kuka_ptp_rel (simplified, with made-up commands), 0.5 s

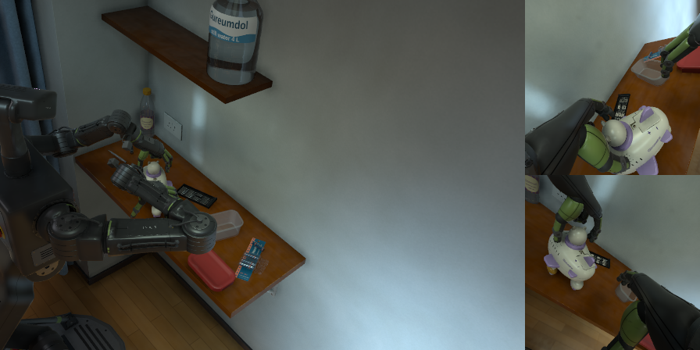R joints 91 39 -87 140 55 -97 100, 372 -92 157, 2 4 -100, 100 -1 1, 96, tips 14 -26 114, 21 121 114, 4 121 116, -13 122 112, -28 117 92. L joints 55 26 -42 114 47 -94 29, 486 65 161, 2 -3 -100, -86 50 -3, 76, tips 15 -2 125, 23 -92 126, 6 -92 125, -10 -39 64, -21 -39 59. Torso joints 399. Base. Camera -292 -1062 1271, 61 49 -62, 71 -70 14

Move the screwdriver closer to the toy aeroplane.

L: PTP_REL {A1 8.04, A2 -2.49, A3 2.86, A4 -1.75, A5 5.21, A6 -7.01, A7 1.18}
L: GRIP(75.7)
L: SET_ring({ring_x 0.1, ring_y -0.9, ring_z 1.1})
